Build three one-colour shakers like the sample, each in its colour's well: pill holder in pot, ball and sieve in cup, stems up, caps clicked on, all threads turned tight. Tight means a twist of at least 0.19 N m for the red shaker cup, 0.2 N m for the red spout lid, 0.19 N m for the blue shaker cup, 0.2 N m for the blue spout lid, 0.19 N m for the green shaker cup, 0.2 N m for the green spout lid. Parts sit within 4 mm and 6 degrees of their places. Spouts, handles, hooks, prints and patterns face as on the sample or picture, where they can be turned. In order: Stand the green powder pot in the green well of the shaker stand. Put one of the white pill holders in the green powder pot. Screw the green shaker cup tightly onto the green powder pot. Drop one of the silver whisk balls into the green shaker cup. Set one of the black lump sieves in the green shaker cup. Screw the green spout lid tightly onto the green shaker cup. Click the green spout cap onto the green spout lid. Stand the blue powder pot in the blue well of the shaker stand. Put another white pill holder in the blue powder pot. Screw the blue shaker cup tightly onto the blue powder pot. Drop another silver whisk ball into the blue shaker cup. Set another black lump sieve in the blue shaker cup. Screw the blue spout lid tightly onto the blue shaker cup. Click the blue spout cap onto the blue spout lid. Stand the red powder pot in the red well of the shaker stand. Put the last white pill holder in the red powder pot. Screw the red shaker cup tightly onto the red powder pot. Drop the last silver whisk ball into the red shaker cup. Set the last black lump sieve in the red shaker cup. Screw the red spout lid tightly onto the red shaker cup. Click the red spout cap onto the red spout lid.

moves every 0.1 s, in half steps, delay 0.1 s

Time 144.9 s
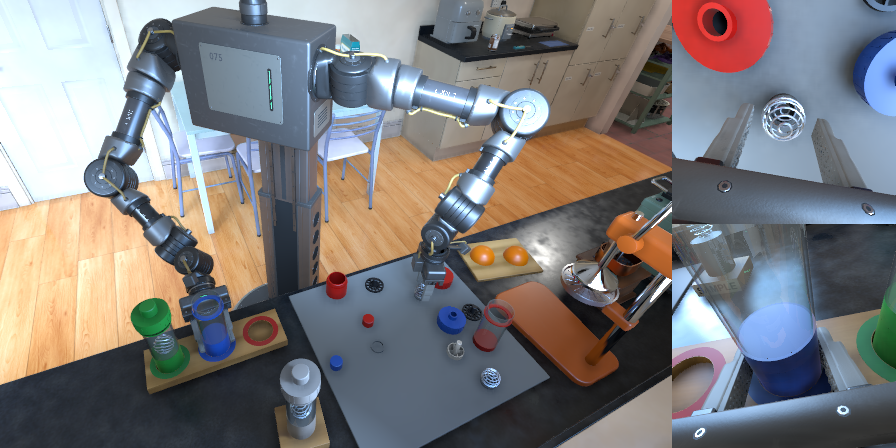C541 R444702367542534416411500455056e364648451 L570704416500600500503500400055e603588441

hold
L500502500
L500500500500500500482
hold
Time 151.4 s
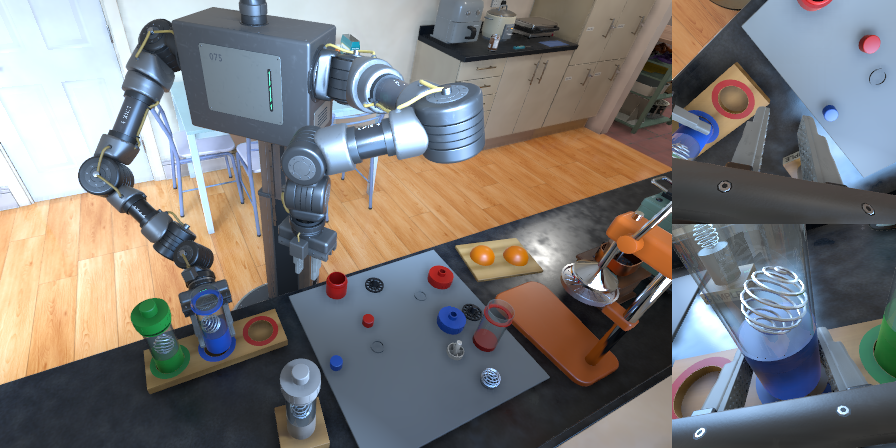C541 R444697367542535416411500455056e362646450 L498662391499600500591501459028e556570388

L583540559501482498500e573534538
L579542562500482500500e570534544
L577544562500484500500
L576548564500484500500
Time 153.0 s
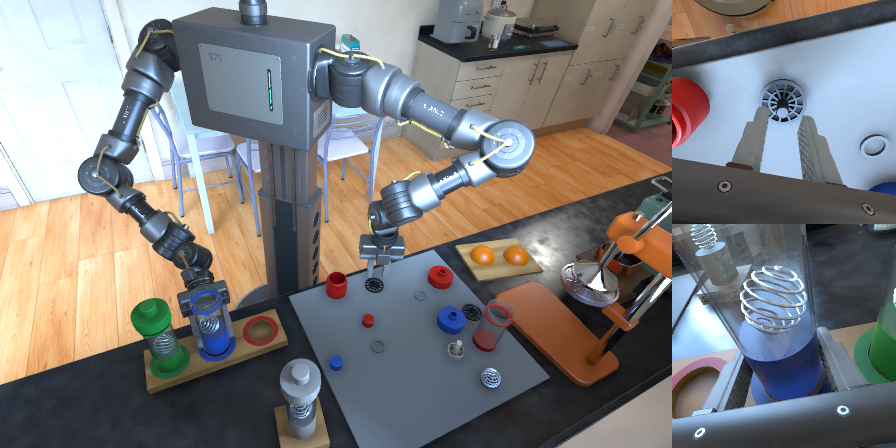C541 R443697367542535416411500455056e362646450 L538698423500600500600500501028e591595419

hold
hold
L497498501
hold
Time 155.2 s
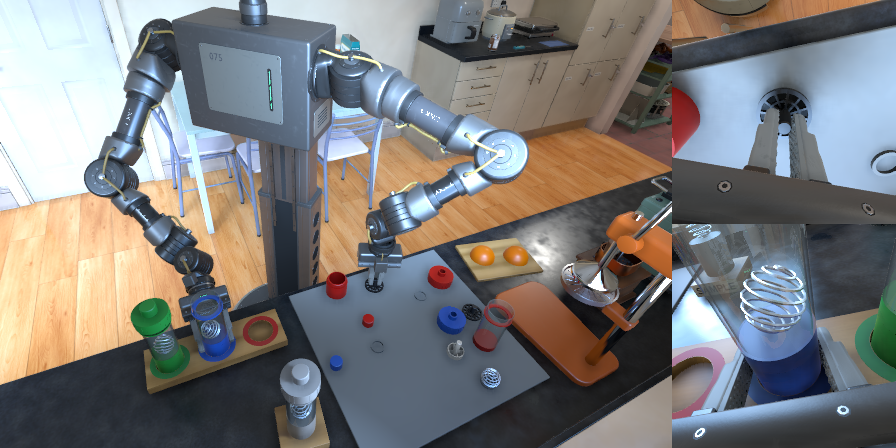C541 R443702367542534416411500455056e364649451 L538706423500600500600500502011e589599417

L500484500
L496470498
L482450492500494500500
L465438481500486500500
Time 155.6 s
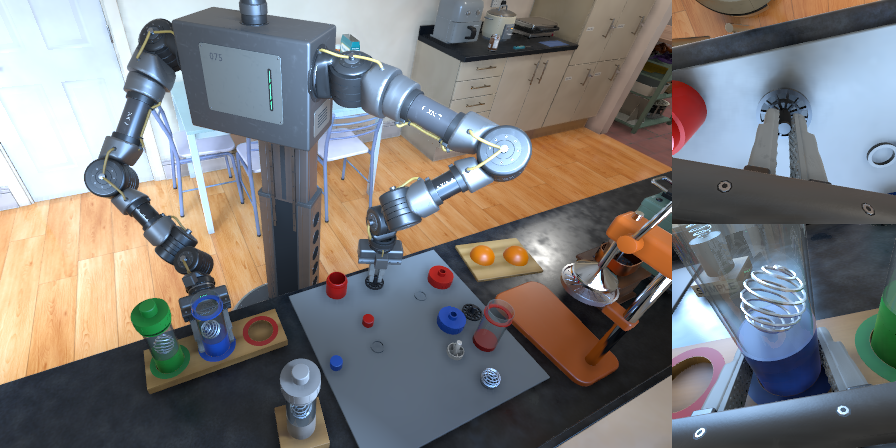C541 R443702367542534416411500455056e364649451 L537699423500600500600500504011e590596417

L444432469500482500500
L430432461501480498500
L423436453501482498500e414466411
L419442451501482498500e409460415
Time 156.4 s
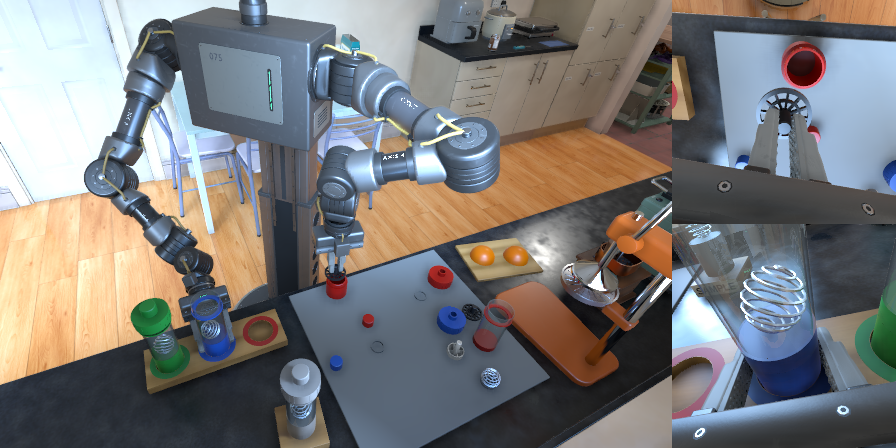C541 R443702367542534416411500455056e364649451 L505674405500600500595500531011e557581388

L411458449500482500500e409438464
L409458449499482502500e409438473
L410460447499482502500e416454481
L407462448500482500500
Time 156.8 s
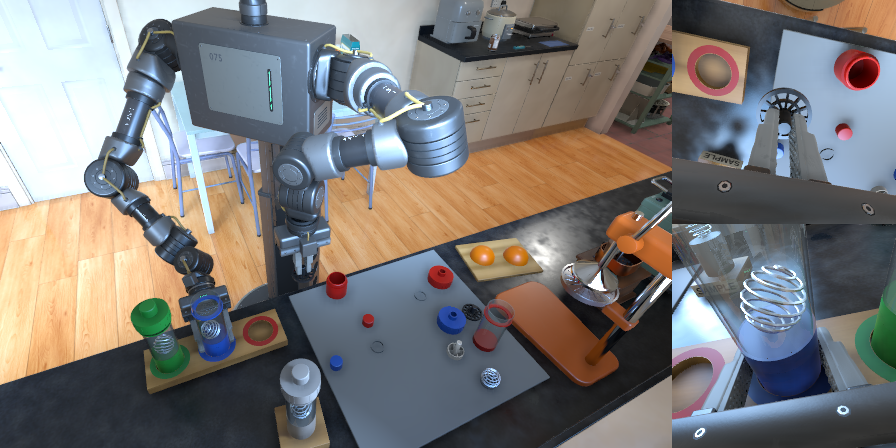C541 R443702367542534416411500455056e364649451 L485665394500600500590500544011e539570382

L408464446500482500500
L409468449499482502500
L408470446499482502500
L406474445499482502500
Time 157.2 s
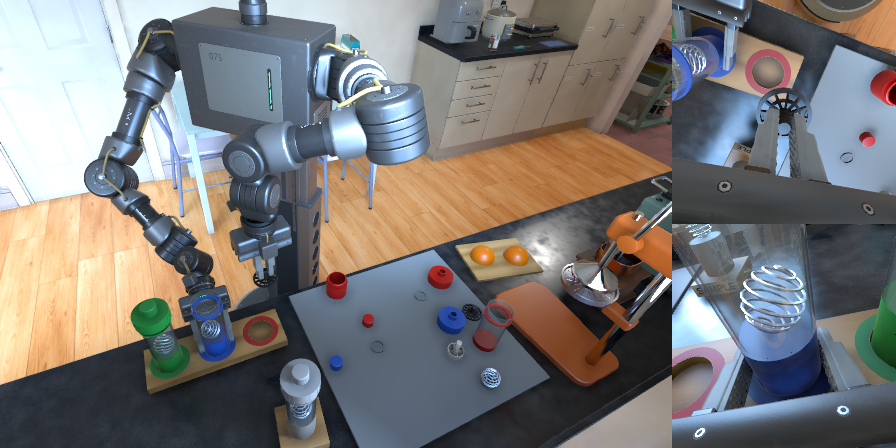C541 R443702367542534416411500455056e364649451 L466658383500600500583500555011e522565380

L409480449500480500500e411476502
L416486452498480499500e408474508
L427496457497482501500e423488508
L443506467497482501500
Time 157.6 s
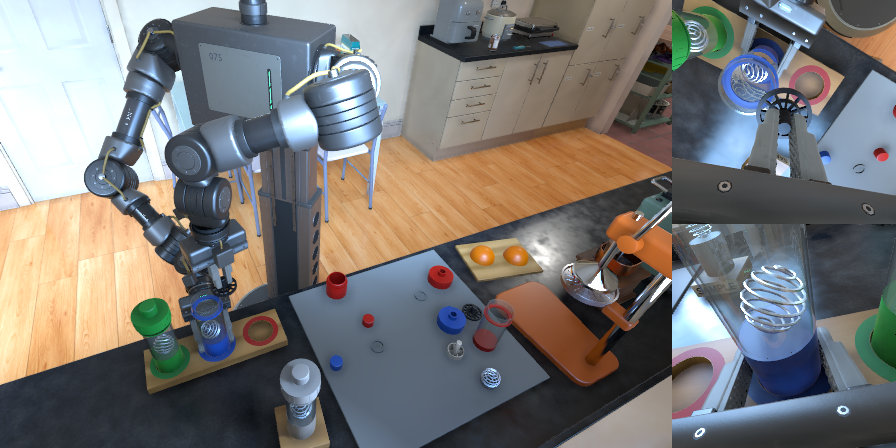C541 R443702367542534416411500455056e364649451 L447655373500600500575500567011e503562381

L465512479499482502500
L485516491500484500500
L495512496500490500500
L498506499
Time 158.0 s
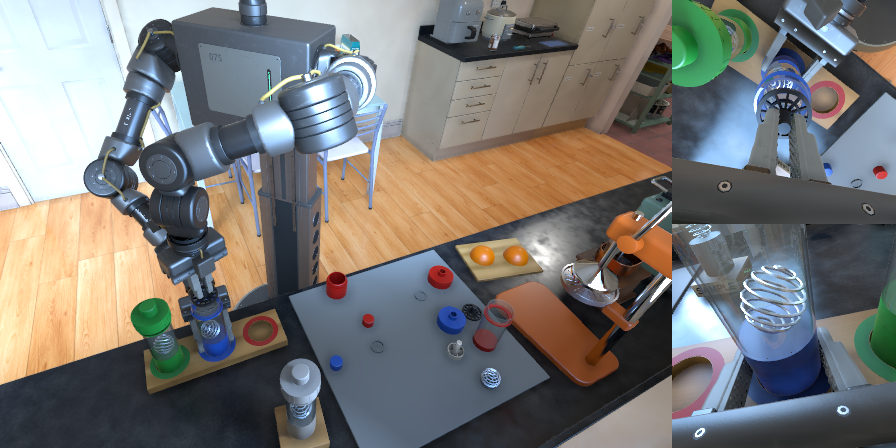C541 R443702367542534416411500455056e364649451 L442658369500600500567500574011e498564381

hold
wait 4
L502500501
hold
L503500499
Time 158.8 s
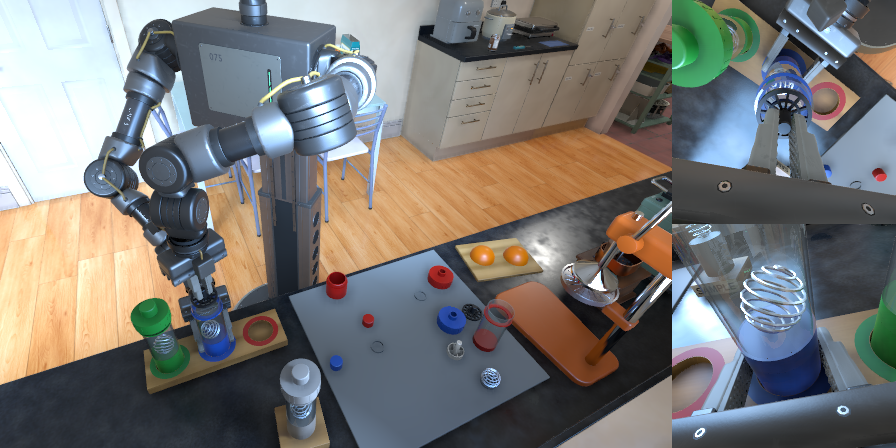C541 R443702367542534416411500455056e364649451 L442658370500600500567500574011e498565381

hold
hold
hold
L499504502
L498508504
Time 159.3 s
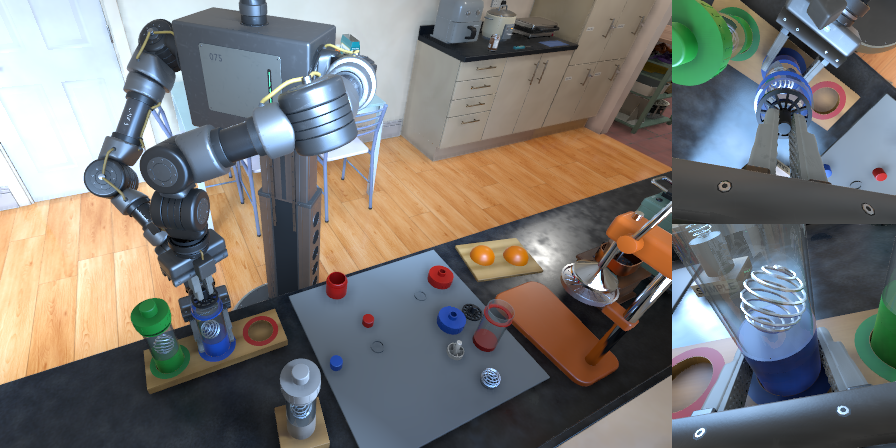C541 R443702367542534416411500455056e364649451 L443658369500600500567500574011e498565381

L499508502
L500508500
L500510500
L499510502
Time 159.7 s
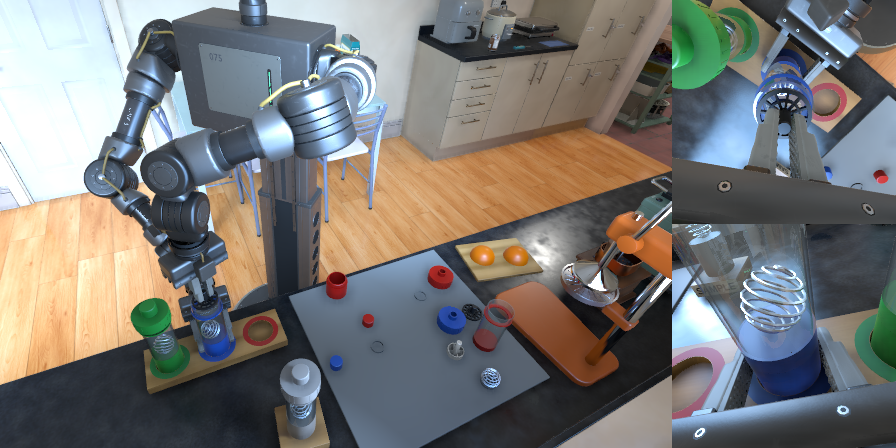C541 R443702367542534416411500455056e364649451 L442660370500600500567500574011e498566381

hold
hold
hold
L500512500
L500524500
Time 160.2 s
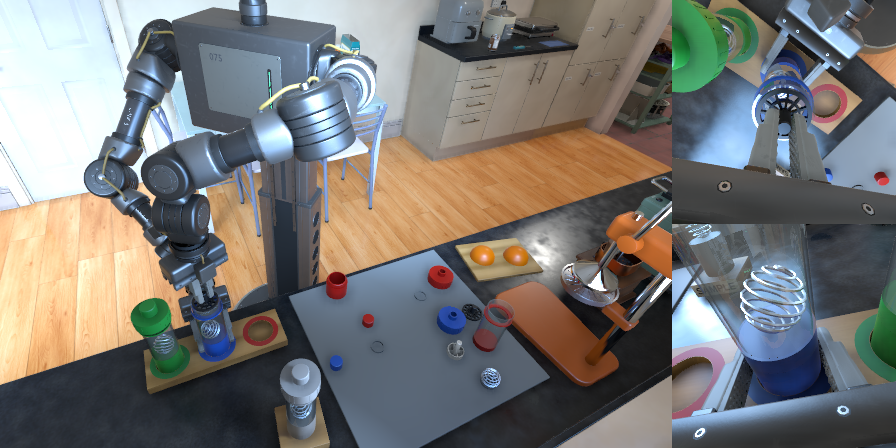C541 R443702367542534416411500455056e364649451 L442661370500600500567500574011e497568380

L500522500
L500514500500500500510
L500506500500500500506
hold
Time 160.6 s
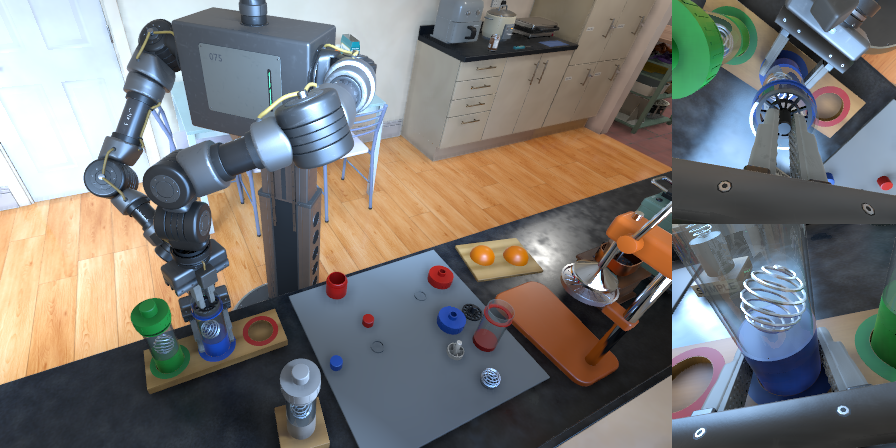C541 R443702367542534416411500455056e364649451 L442666370500600500567500574018e497570380

hold
L500496500500498500500
L500484500500494500500
L502472501500488500500
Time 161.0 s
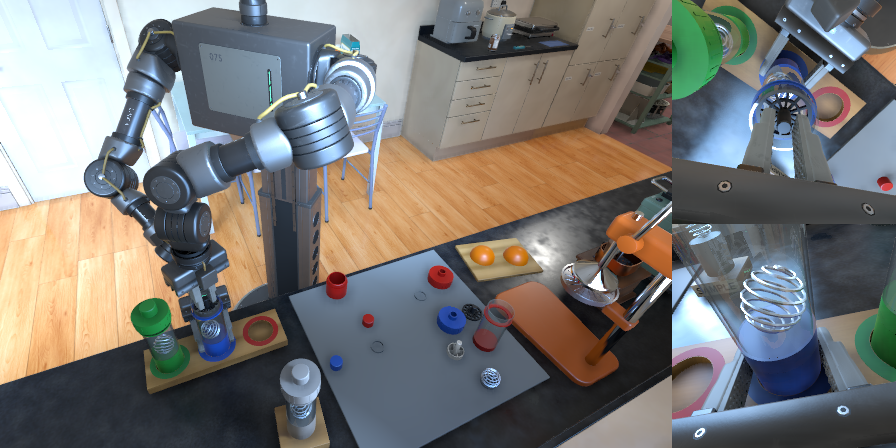C541 R443702367542534416411500455056e364649451 L442665370500600500566500575017e497569380

L512466503500486500500
L526468506500486500540
L553478509500486500540
L579490515500486500540
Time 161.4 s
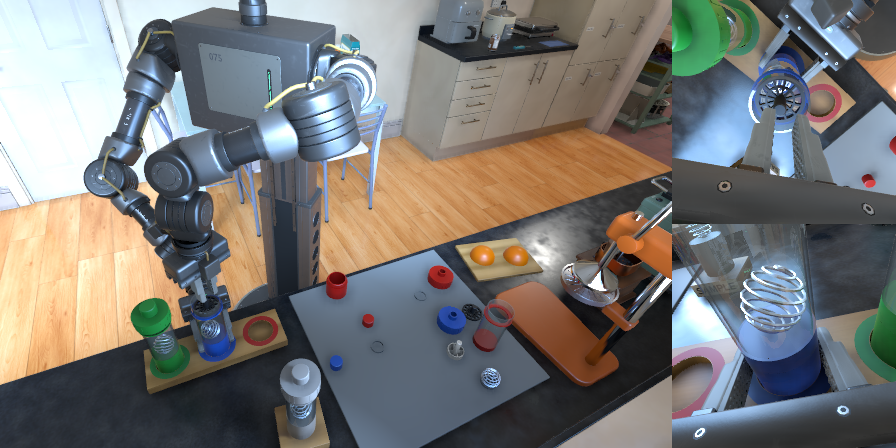C541 R443702367542534416411500455056e364649451 L446658370500600500558500581017e504565380

L599500520500486500540e594496498
L610506521500486500540e605496503
L610512521500486500533e602504508
L609516522502486501500e606508514
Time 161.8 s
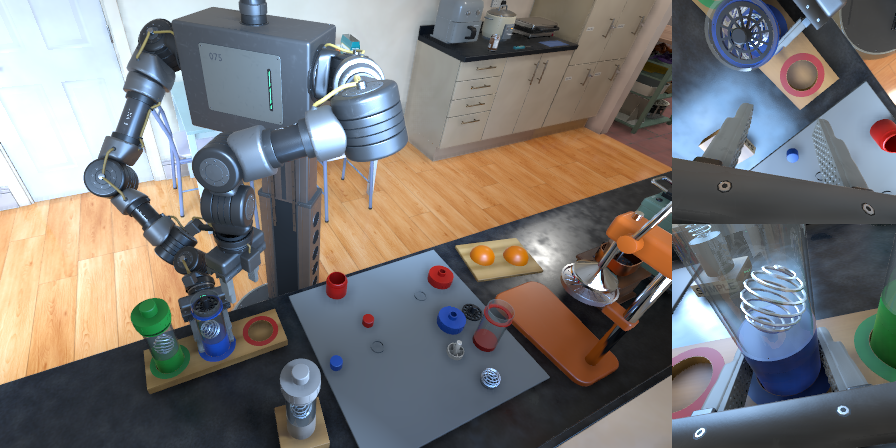C541 R443702367542534416411500455056e364649451 L467659374500600499549501587070e526565380

L607516521503486499500
L610518521501486498500
L609520522500486500500
L609522522500486500500
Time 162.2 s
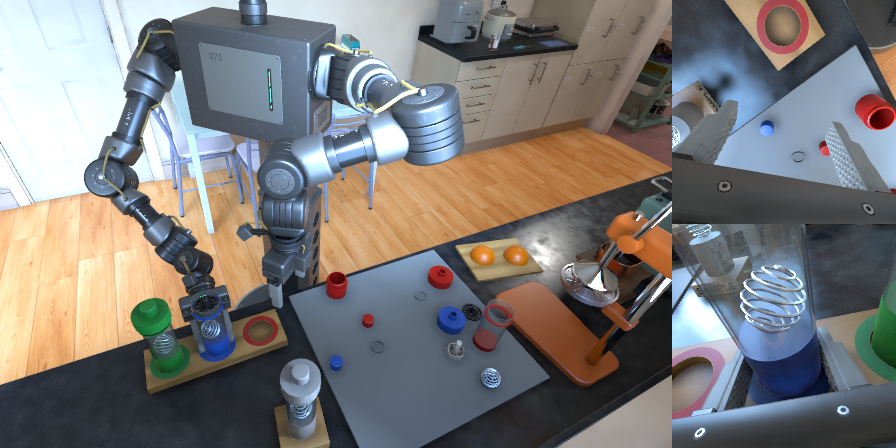C541 R443702367542534416411500455056e364649451 L490662378500600500540500592082e549569385

L607524521501486498500
L605524521501486498500
L605526521500486500500e594518559
L607526521500486500500
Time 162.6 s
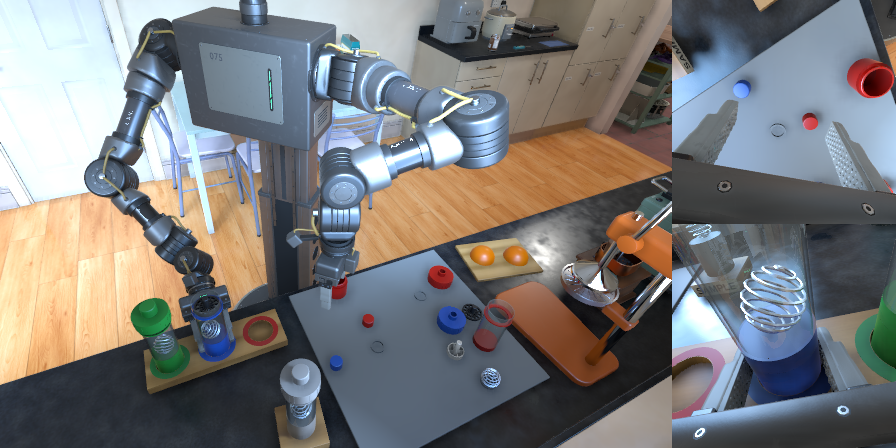C541 R443702367542534416411500455056e364648451 L514668383500600500530500595082e570574397

L605526521500486500500
L607528521501486498500
L603530520500486500500
L606532519500486500500
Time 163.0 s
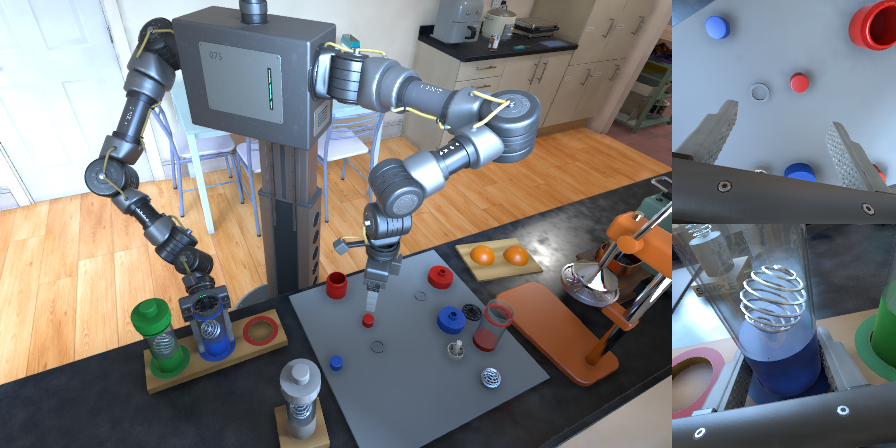C541 R443702367542534416411500455056e364648451 L536673387500600500520500598082e588580413

L605534521498486499500
L603534520498486499500
L603536520501486498500
L602538519501486498500
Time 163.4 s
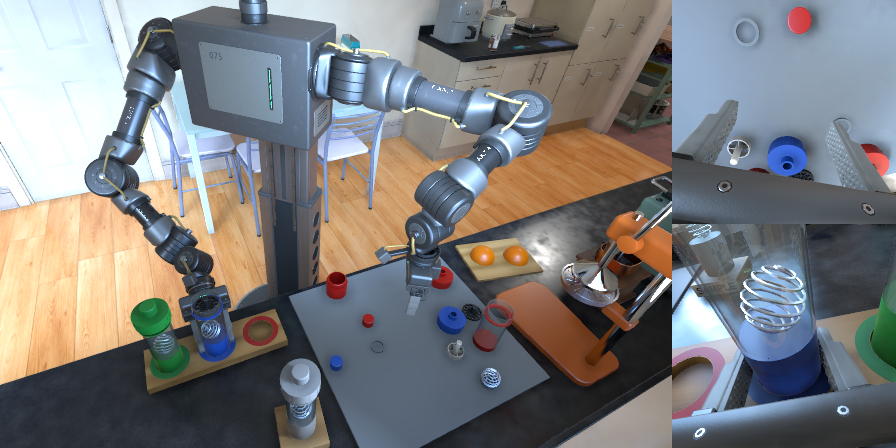C541 R443702367542534416411500455056e364648451 L559681390499600500509500600082e599585430

L597540519500486500500
L589540517498486499500
L573540514498486499500
L555538510500486500500
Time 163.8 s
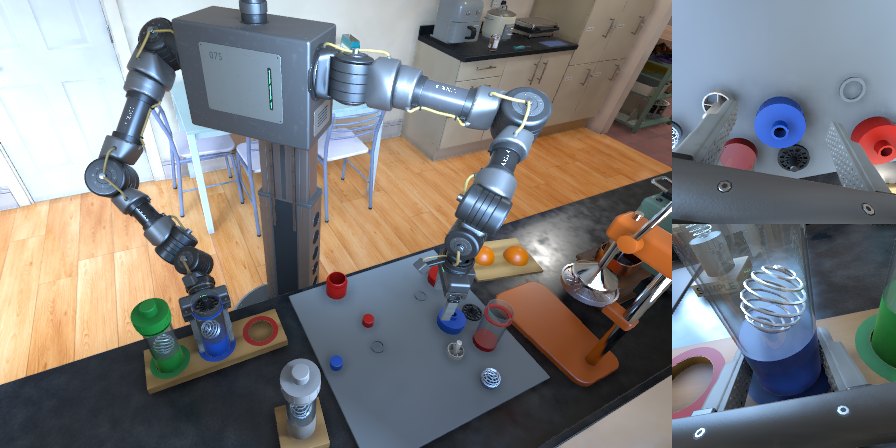C541 R443702367542534416411500455056e364648451 L579690394500600500499500600082e603587440

L534530507500486500500
L516522503499486497500
L504512500
hold
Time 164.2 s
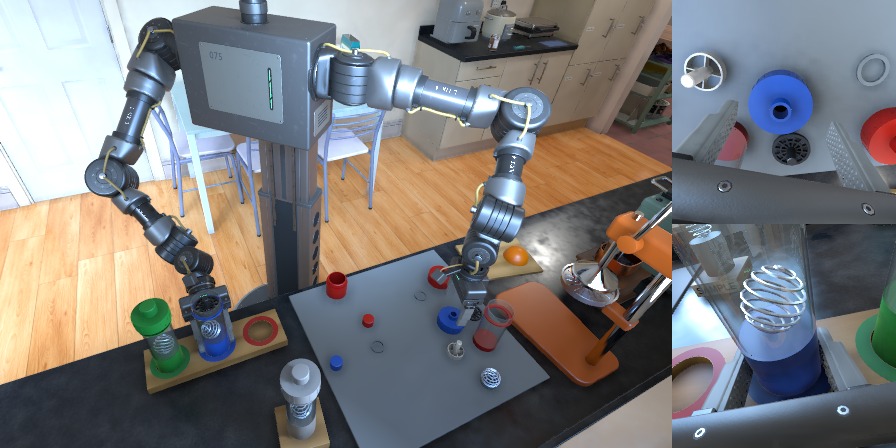C541 R443702367542534416411500455056e364648451 L586696395500600500489500599082e603588440

L500500500
hold
L500502500
L499516497
L498530495
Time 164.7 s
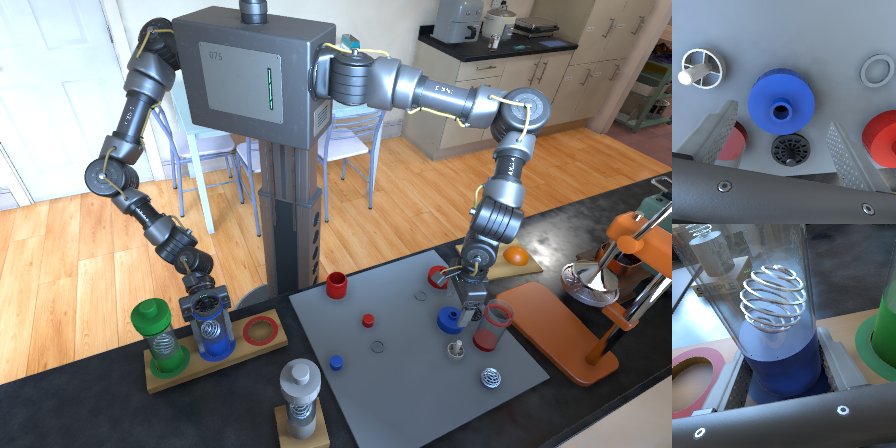C541 R443702367542534416411500455056e364648451 L586697395500600500489500599082e602588439

L498540495
L501542498e488512474
L500536500e491514482
L500526500e493510488
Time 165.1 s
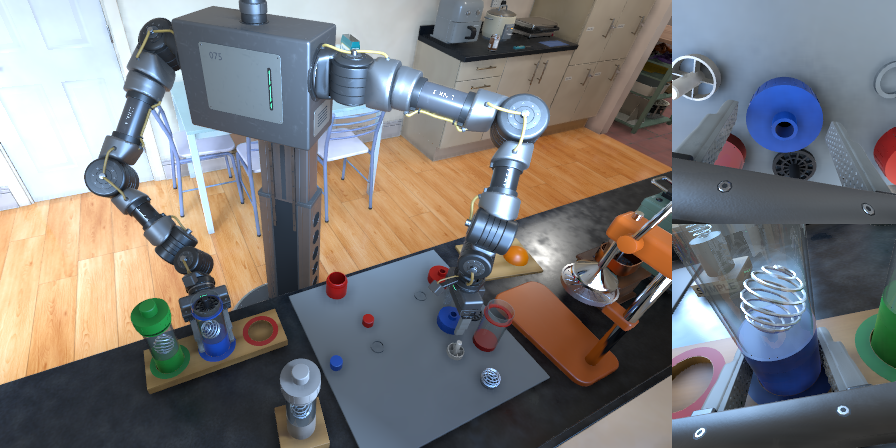C541 R443702367542534416411500455056e363649451 L586705394501600500489500599082e600590433

Le496504494
L499502502
L499500502
L500500500499498502482
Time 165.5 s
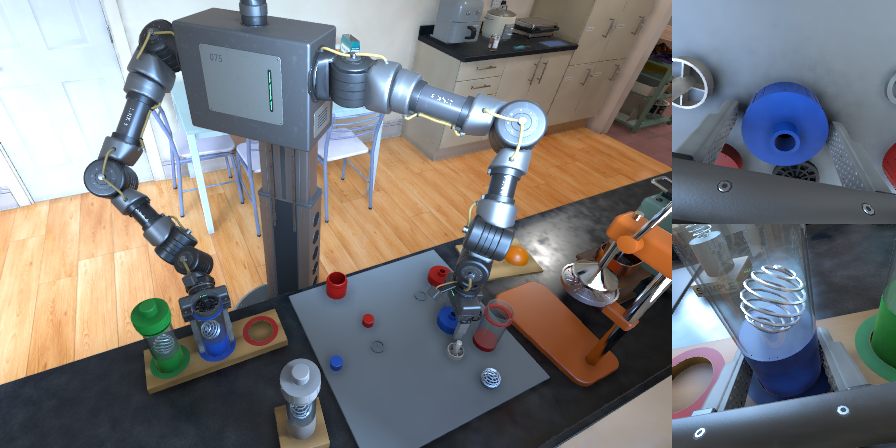C541 R443702367542534416411500455056e364649451 L586708395500600500489500599082e600590432

hold
L500498500500500500500
hold
hold
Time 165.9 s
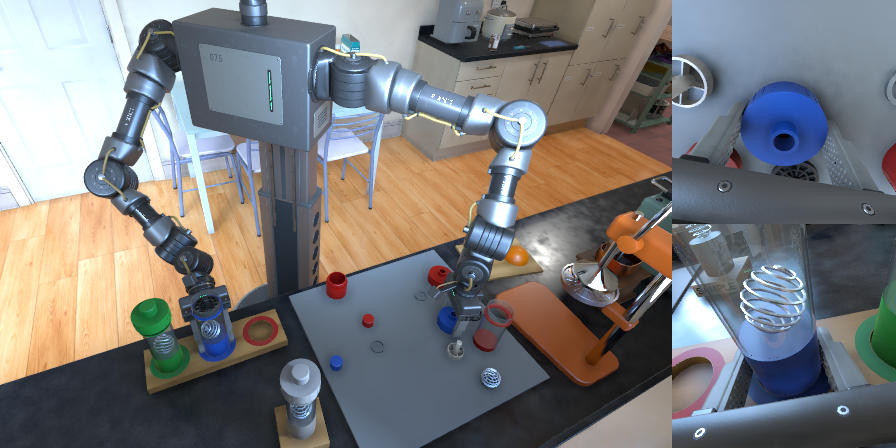C541 R443702367542534416411500455056e364649451 L586708394500600500489500599068e600590432

L498486499500500500494
L494470499500498500500
L481454498500492500500
L462444496500486500500
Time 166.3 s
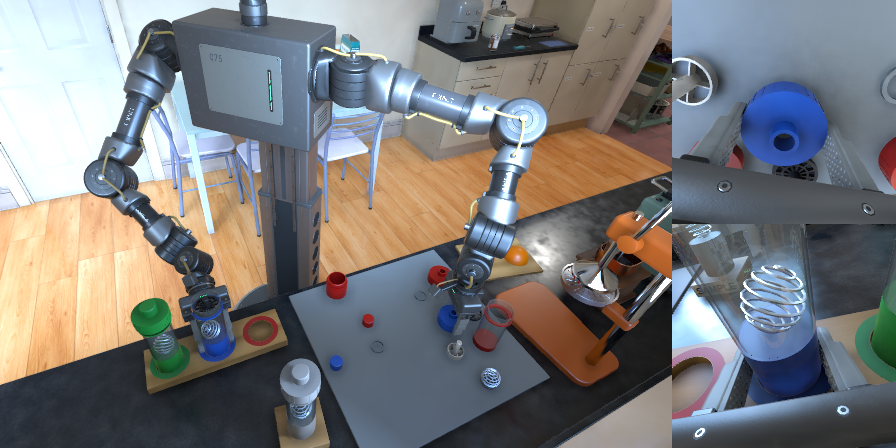C541 R443702367542534416411500455056e364649451 L585703394500600500488500599067e601589435

L437440488502482501500
L417442483502480501500
L407446483503480499500
L402452483501480498500
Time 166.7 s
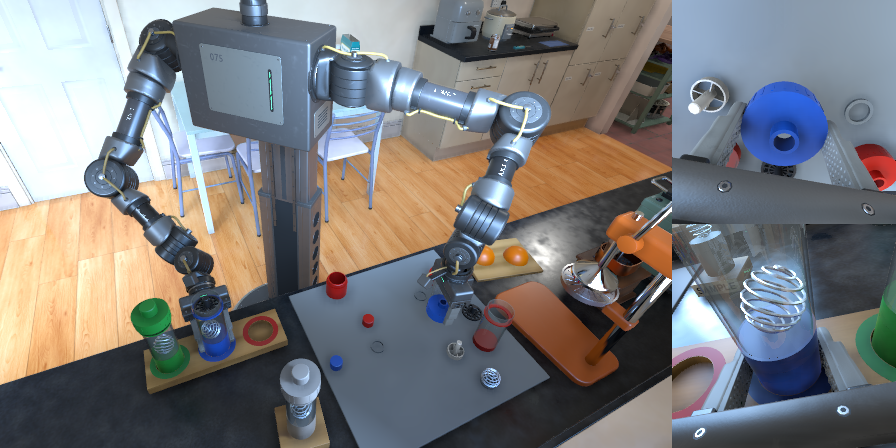C541 R443702367542534416411500455056e364649451 L571691392500600500474500597067e600588432

L400456482500480500500
L400460482500480500500
L398462481502480501500
L398462481502480501500
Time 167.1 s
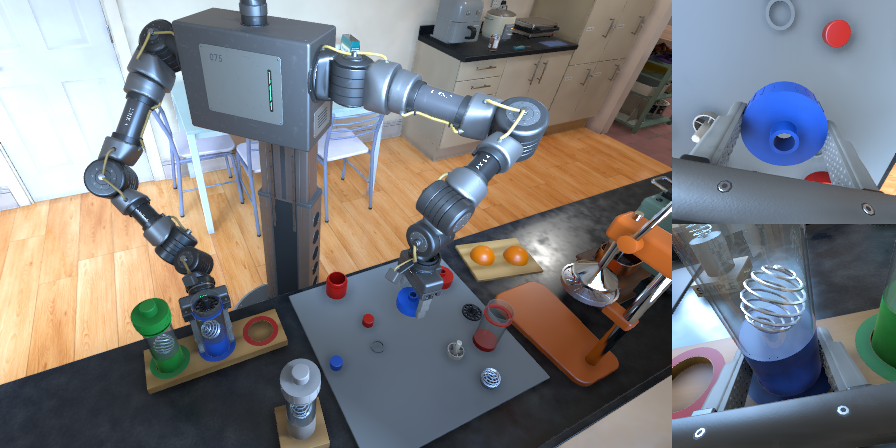C541 R443702367542534416411500455056e364649451 L550682388500600499460501592067e592586419

L398464481500482500500
L398466483500482500500
L396468482502480501500e424468422
L397468480502480501500e412458423
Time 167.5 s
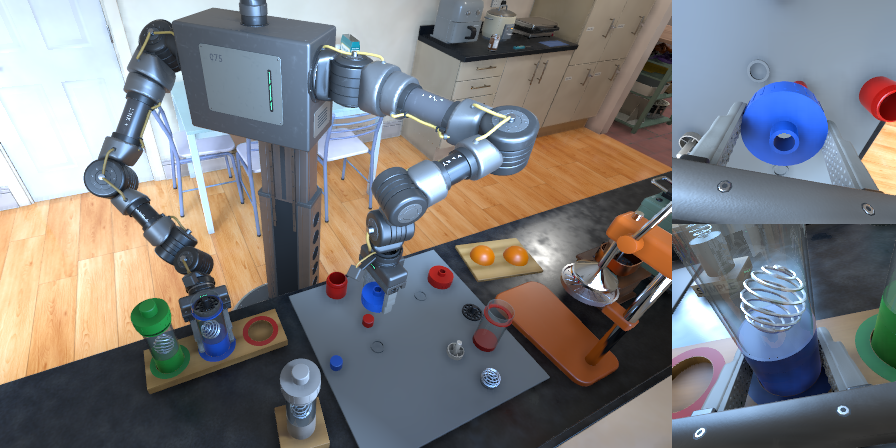C541 R443702367542534416411500455056e364649451 L528674384500600500448500585067e578583402

L397470480500480500500e409464431
L396472482500480500500e405464438
L397470480499480502500e401460447
L397470480499480502500e402466454
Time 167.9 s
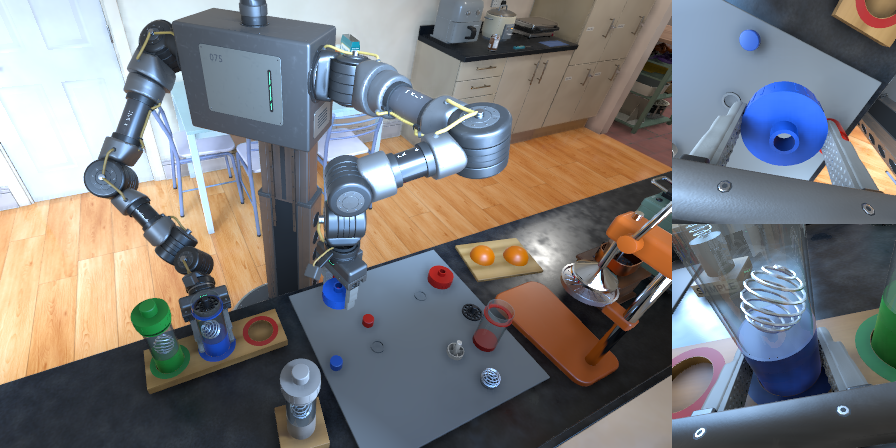C541 R443702367542534416411500455056e364649451 L505668380500600500436500577067e557574389

L396474482500480500500e404476459
L397474480500480500500
L396476482500482500500e400474473
L394478481500482500500e397466480
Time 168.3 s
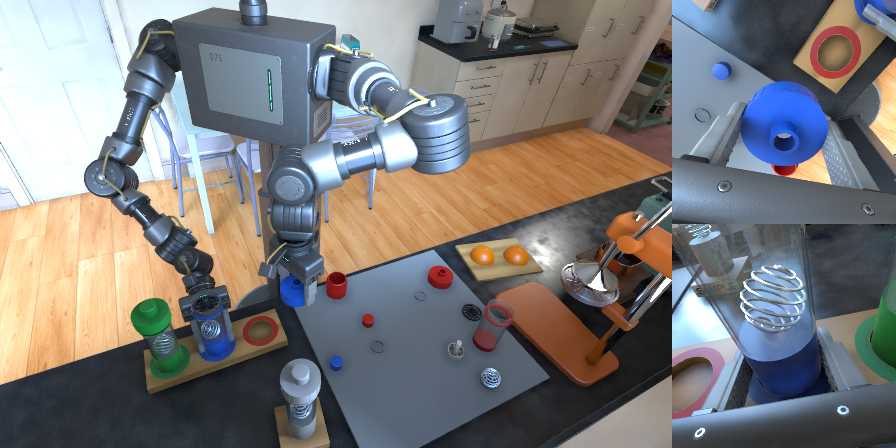C541 R443702367542534416411500455056e364649451 L483662376500600500425500566067e536569381

L394478481499480502500e398470487
L394480481499480502500
L400482482500482500500
L407488483500482500500
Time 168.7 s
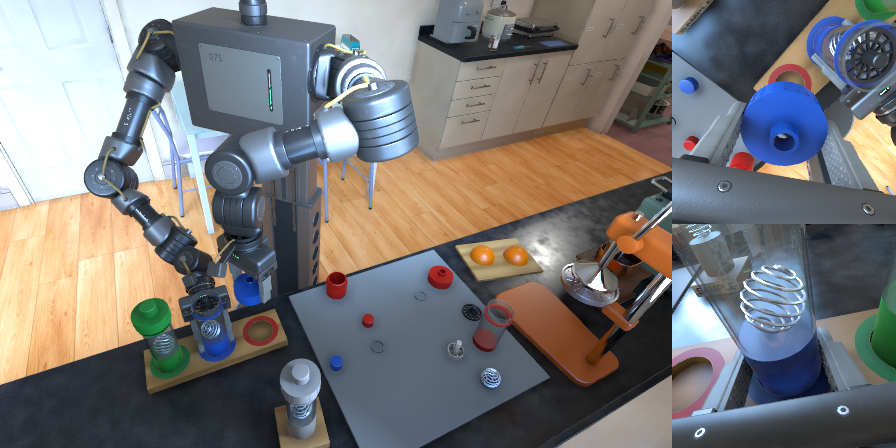C541 R443702367542534416411500455056e364649451 L460658373500600500416500555067e514565379

L421494485499480502500
L437498488499480502500
L460504492498480499500
L474508494498482499500
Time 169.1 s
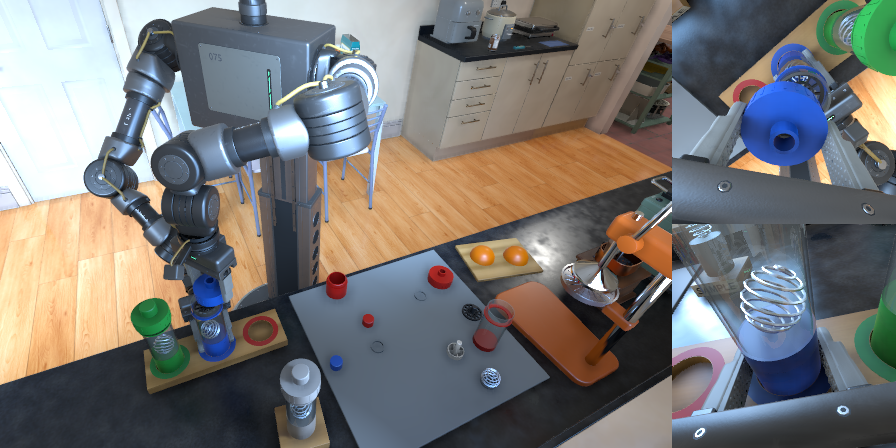C541 R443702367542534416411500455056e364649451 L444657370500600500409500542067e500567380

L488506497500490500500
hold
hold
L502500501499500502500
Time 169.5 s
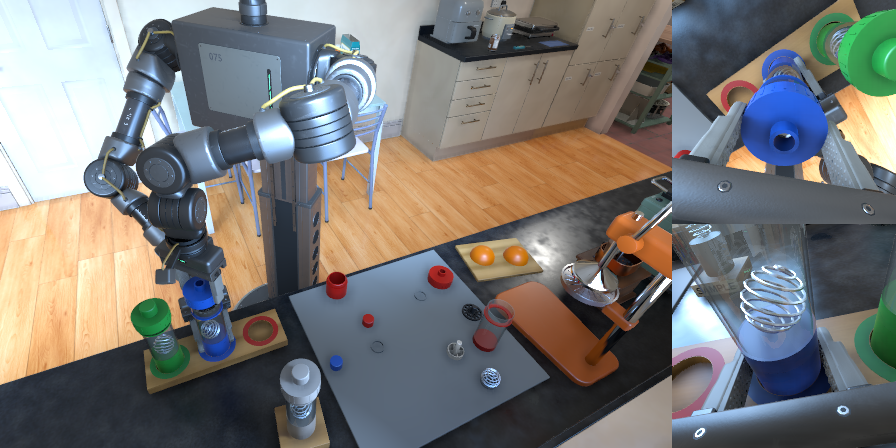C541 R443702367542534416411500455056e364649451 L442658369500600500407500536067e498568380

hold
hold
L498514504500492500500
L499528506501486498500
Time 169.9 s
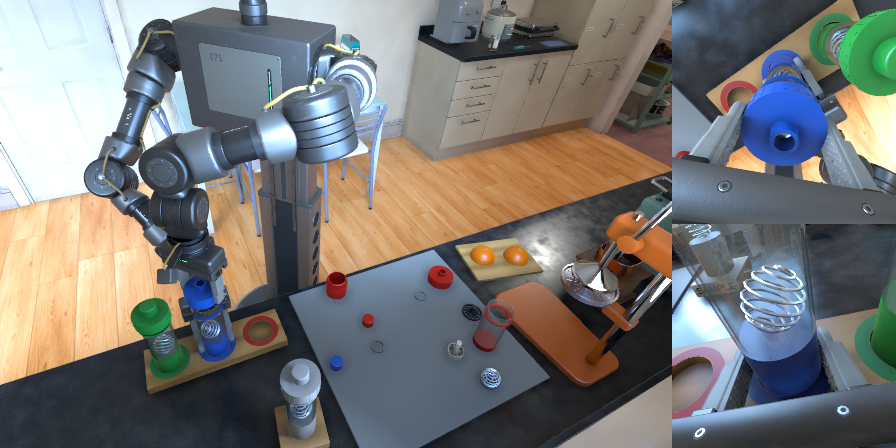C541 R443702367542534416411500455056e364649451 L442658369500600500407500535067e499569380

L500526504501490498500
L500512500
L500508500
L499510502
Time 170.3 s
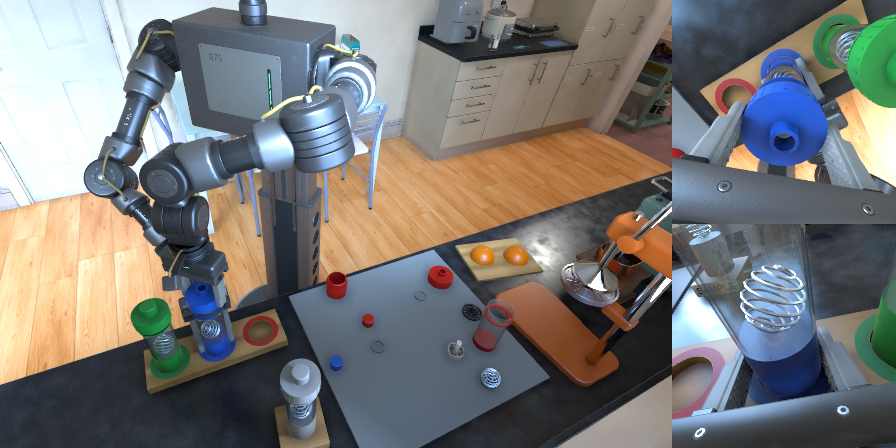C541 R443702367542534416411500455056e364649451 L442662370500600500405500530067e498572380

hold
hold
hold
hold
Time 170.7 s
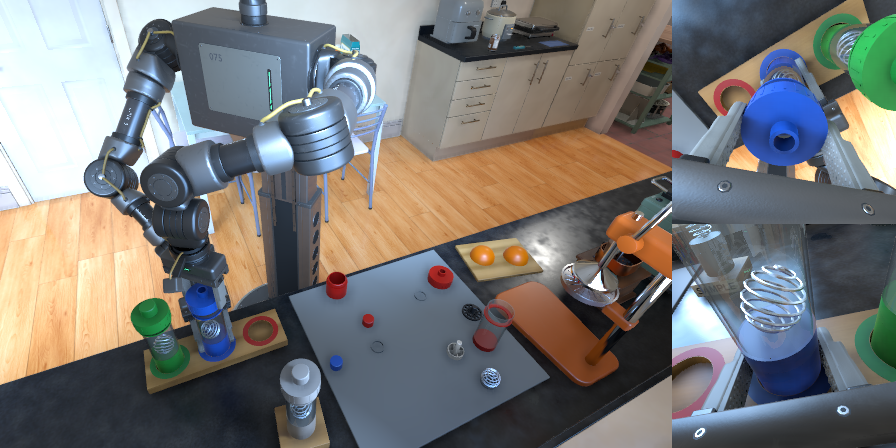C541 R443702367542534416411500455056e364649451 L442664370500600500405500530067e498572380

L502506501
L502510501500504500500e500500500
L500508500500530500500e497494501
L500502500500562500500e499486502
L500502500500586500500
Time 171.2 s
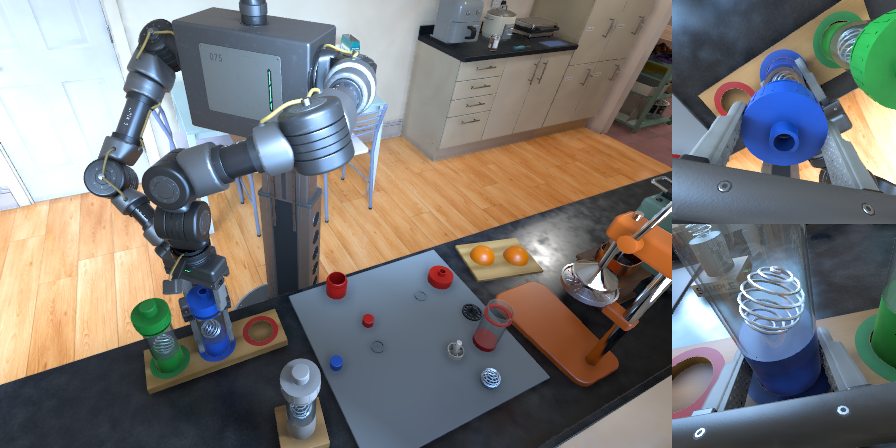C541 R443702367542535416411500455056e364649451 L442665370500600500410500544067e497571380

L500502500500598500500e491478505
L500502500500606500500
L500502500502606501500
L500502500502604501500e490478507
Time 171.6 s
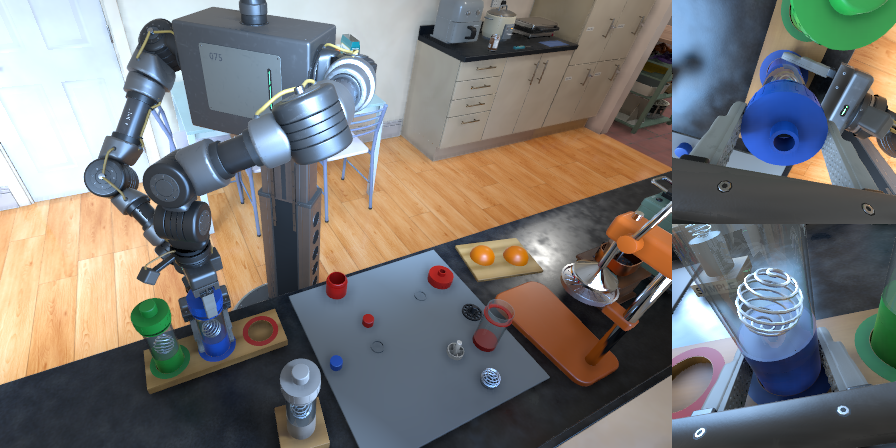C541 R443702367542535416411500455056e364648451 L442665370500600500462500592067e495567381

L500502500502606501500
L500502500502606501500
L500502500502606501500
L500502500502608501500e497496501
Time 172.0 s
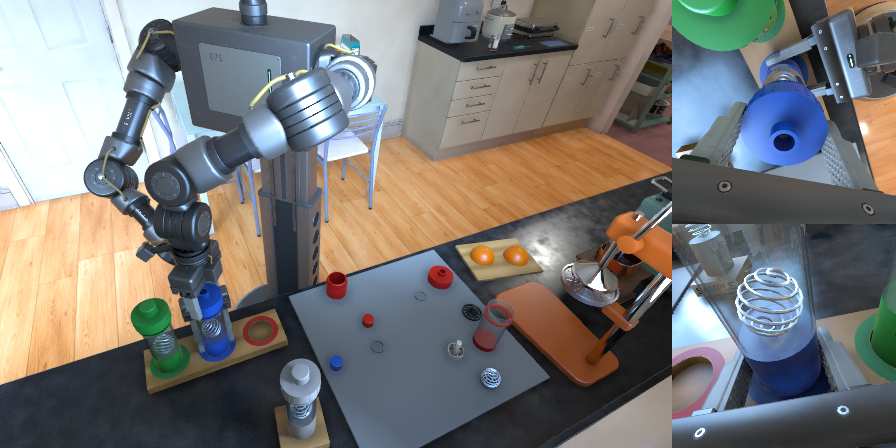C541 R443702367542535416411500455056e364649451 L442665370500600500538500593067e493562382

L500502500502606501500e504506497
L500502500502606501500
L500502500502604501500e503504499
L500502500502606501500
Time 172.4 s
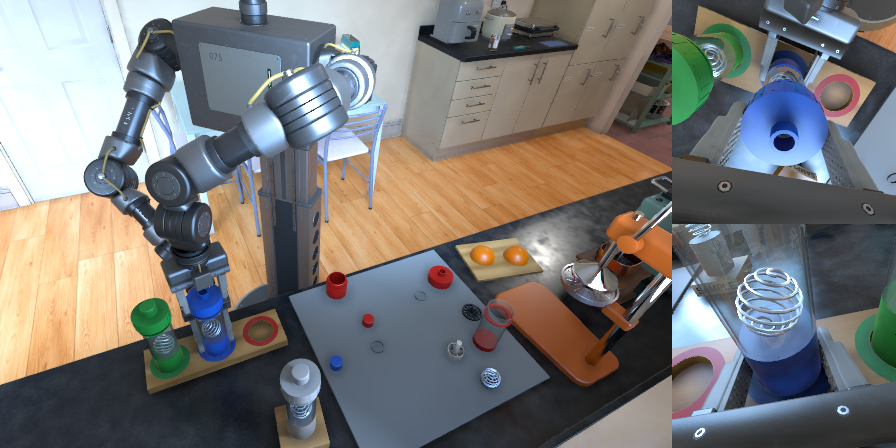C541 R443702367542535416411500455056e364649451 L442665370500600499592500538067e493562382

L500502500502606501500e498506499
L500502500500608500500
L500502500500606500500e498504499
L500502500501604498500
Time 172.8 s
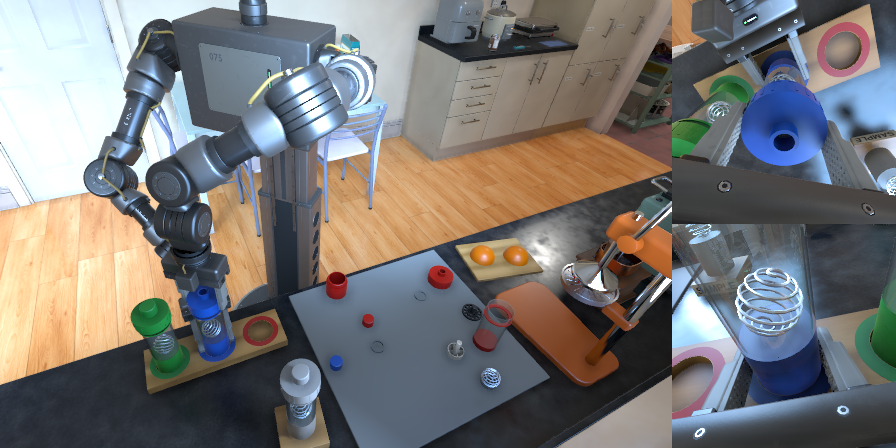C541 R443702367542535416411500455056e364649451 L442665370500600499592500462067e493562382

L500502500501604498500e498506499
L500502500500606500500
L500502500502606501500e501506498
L500502500500606500500
